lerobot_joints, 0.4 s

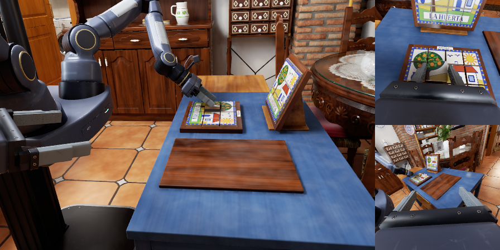R joints 76 21 5 105 52 90 41, 323 -416 242, 64 74 -23, 73 -67 -14, 110. L joints 42 53 34 124 17 -46 118, 523 238 59, 77 -1 -64, -2 -100 0, 55. Torso joints 463. Base. Camera 577 -806 435, -13 90 -41, 99 12 -5
{"right_j1.pos": 75.6, "right_j2.pos": 21.4, "right_j3.pos": 5.2, "right_j4.pos": 104.9, "right_j5.pos": 51.9, "right_j6.pos": 90.2, "right_j7.pos": 41.2, "right_grip.pos": 100, "left_j1.pos": 42.5, "left_j2.pos": 52.8, "left_j3.pos": 34.2, "left_j4.pos": 123.7, "left_j5.pos": 16.9, "left_j6.pos": -46.3, "left_j7.pos": 118.1, "left_grip.pos": 50, "t1.pos": 462.8, "forward.pos": 0.0, "left.pos": 0.0, "turn_left.pos": 0.0}

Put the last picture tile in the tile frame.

{"right_j1.pos": 75.6, "right_j2.pos": 21.4, "right_j3.pos": 5.2, "right_j4.pos": 104.9, "right_j5.pos": 51.9, "right_j6.pos": 90.2, "right_j7.pos": 41.2, "right_grip.pos": 100, "left_j1.pos": 42.6, "left_j2.pos": 53.9, "left_j3.pos": 34.0, "left_j4.pos": 123.5, "left_j5.pos": 16.2, "left_j6.pos": -48.1, "left_j7.pos": 118.7, "left_grip.pos": 42, "t1.pos": 462.8, "forward.pos": 0.0, "left.pos": -0.1, "turn_left.pos": 0.0}
